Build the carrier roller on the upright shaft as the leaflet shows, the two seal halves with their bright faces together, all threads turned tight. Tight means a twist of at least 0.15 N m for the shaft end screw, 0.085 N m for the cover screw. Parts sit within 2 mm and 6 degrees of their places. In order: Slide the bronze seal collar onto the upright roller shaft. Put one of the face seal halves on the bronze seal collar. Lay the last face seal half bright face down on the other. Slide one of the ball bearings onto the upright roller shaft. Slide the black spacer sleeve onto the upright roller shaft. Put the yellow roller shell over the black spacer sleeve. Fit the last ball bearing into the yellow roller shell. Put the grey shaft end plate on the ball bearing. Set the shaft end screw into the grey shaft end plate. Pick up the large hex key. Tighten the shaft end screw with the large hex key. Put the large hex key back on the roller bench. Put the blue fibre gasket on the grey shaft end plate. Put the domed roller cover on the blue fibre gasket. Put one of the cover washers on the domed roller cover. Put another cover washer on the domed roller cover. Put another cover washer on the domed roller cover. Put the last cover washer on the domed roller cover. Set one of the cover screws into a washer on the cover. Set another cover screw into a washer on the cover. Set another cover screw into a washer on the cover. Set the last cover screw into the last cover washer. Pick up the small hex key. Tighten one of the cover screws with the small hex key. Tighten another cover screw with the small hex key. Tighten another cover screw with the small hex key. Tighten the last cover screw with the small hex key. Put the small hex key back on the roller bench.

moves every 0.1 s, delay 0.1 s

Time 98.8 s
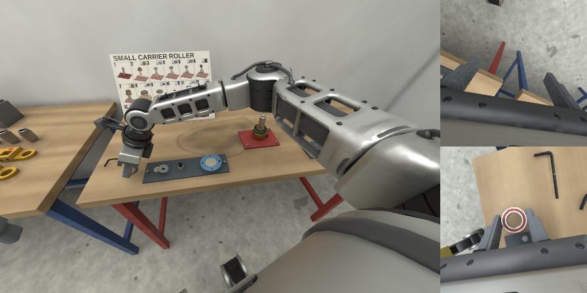C543 R436588325450586492484500599041e534526332 L415557261500600500411500454110e381511197

R555490524e555496508
R554487524e554494503
R555489524e553495499 Le500500500
R554488525e551495495
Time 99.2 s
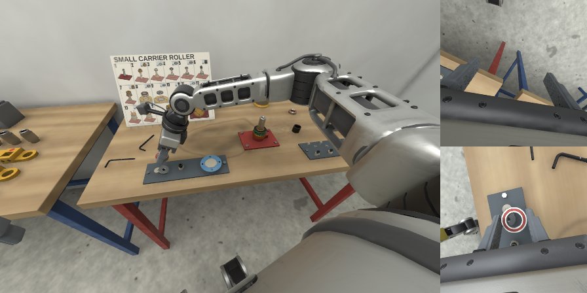C543 R460584336450586492484500599041e558525334 L415558261500600500411500454110e381511197

R554488525
R554488524
R554488524
R554489524
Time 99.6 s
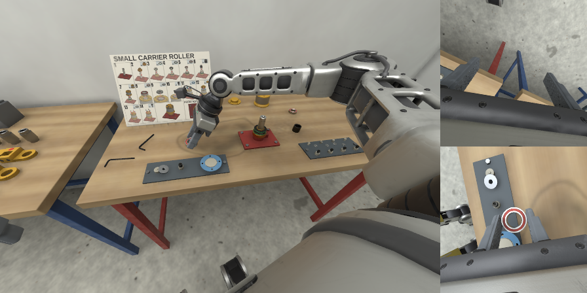C543 R483578346450586492484500599041e579524330 L415557261500600500411500454110e381511197

R554489525e535496483
R554488525
R553488524
R554489524
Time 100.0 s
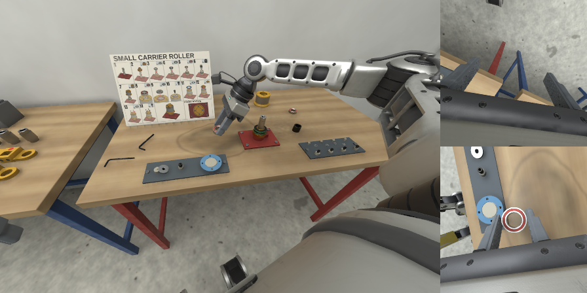C543 R506572357450586492484500599041e594523322 L415557261500600500411500454110e381511198

R553489524
R551489523
R547489522
R537492517
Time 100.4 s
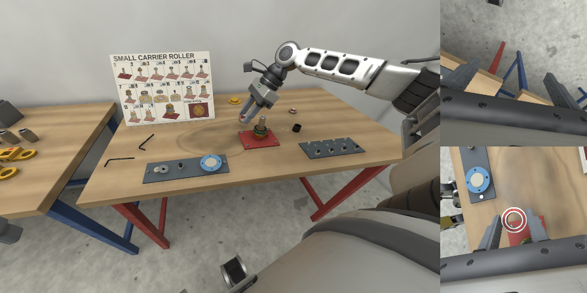C543 R528568367450586492484500599041e601524316 L415557261500600500411500454110e381511197

R525495511e503496497
R512497506
R504498502
hold
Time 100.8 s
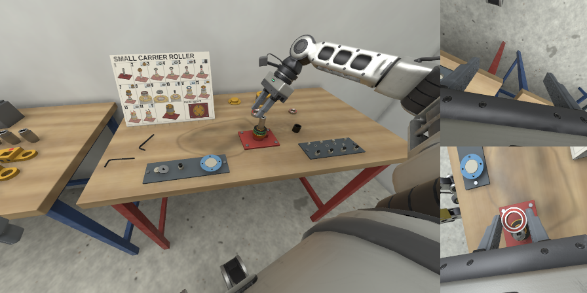C543 R535566370451587492484500599041e602523315 L415557261500600500411500454110e381511197

hold
R511503502
R520506504
R518510504
R510511502
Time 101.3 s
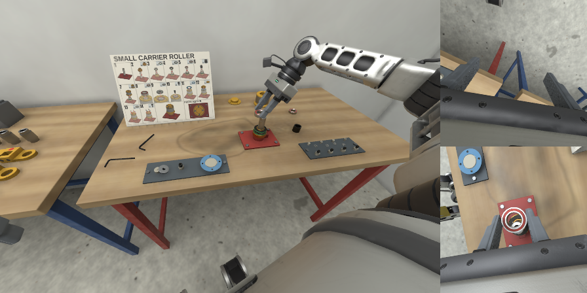C543 R540568372450587492484500599041e604524314 L415557261500600500411500454110e381511197

R504508501
R501503500
hold
hold
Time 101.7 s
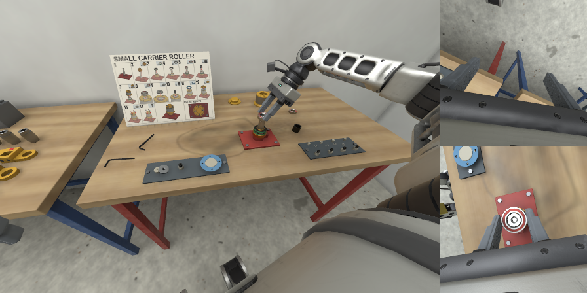C543 R542571372451587492484500599041e604524313 L415557261500600500411500454110e381511197

R500509500
R500519500
R500524500499499500500
R500523500
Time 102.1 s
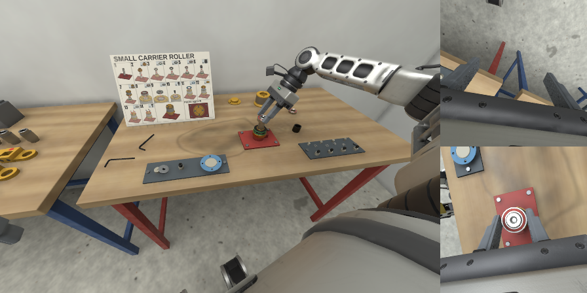C543 R542576372451587492484500599041e604526314 L415557261500600500411500454110e381511197

R500517500500500500500
R500511500
R500505500
hold
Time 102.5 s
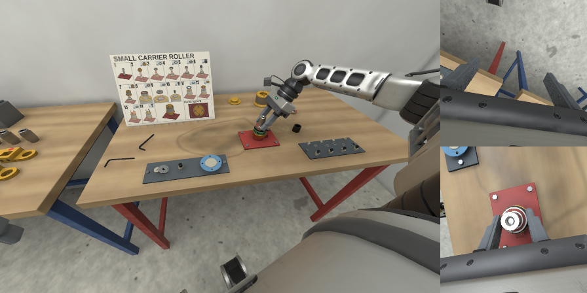C543 R542583372451586491483501599041e604527314 L415557261500600500411500454110e381511198

hold
R500501500500500500513
hold
hold
hold
